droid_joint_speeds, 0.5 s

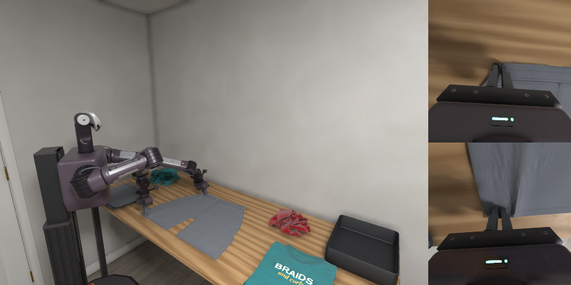R joints 107 -2 -118 111 -58 6 -9, 319 46 15, 0 0 -100, 49 -87 0, 8. L joints 85 -7 -132 18 -57 11 -22, 756 167 18, 41 23 -88, 49 -87 0, 8. Torso joints 668. Base. Camera 280 -1271 779, 35 91 -24, 93 -36 0

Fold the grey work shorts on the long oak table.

[0.00, 0.01, 0.00, 0.01, 0.00, 0.00, -0.01, 0.93, -0.04, -0.06, -0.08, -0.11, 0.01, 0.08, 0.01, 0.93, 0.000, 0.000, 0.000, 0.000]
